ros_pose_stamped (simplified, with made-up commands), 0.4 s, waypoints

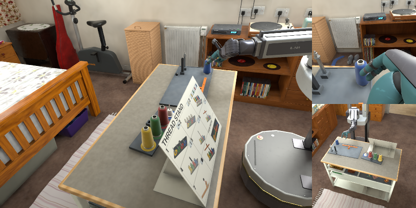R 625 19 159, 66 -14 -74, -21 -98 -1, 56, tips 15 12 122, 24 83 123, 6 83 123, -8 31 78, -18 32 70. Base. Camera 496 1202 703, 32 -74 -59, -94 -34 -8
pose: {position: {x: 0.6247, y: 0.0186, z: 0.1592}, orientation: {x: 0.928, y: -0.102, z: 0.357, w: 0.034}}
gripper: {position: 0.0560}
thumb: {thumb_x: 0.0151, thumb_y: 0.0120, thumb_z: 0.1221}
index: {index_x: 0.0240, index_y: 0.0829, index_z: 0.1233}
middle: {middle_x: 0.0059, middle_y: 0.0830, middle_z: 0.1234}
ring: {ring_x: -0.0085, ring_y: 0.0311, ring_z: 0.0785}
little: {little_x: -0.0178, little_y: 0.0320, little_z: 0.0701}
base: {forward: 0.0000, left: 0.0000, turn_left: 0.000}

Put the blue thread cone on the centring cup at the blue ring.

pose: {position: {x: 0.6027, y: -0.0767, z: 0.1412}, orientation: {x: 0.895, y: -0.273, z: 0.338, w: 0.098}}
gripper: {position: 0.0559}
thumb: {thumb_x: 0.0152, thumb_y: 0.0117, thumb_z: 0.1221}
index: {index_x: 0.0240, index_y: 0.0831, index_z: 0.1233}
middle: {middle_x: 0.0058, middle_y: 0.0831, middle_z: 0.1235}
ring: {ring_x: -0.0084, ring_y: 0.0307, ring_z: 0.0773}
little: {little_x: -0.0177, little_y: 0.0323, little_z: 0.0708}
base: {forward: 0.0002, left: 0.0000, turn_left: 0.000}
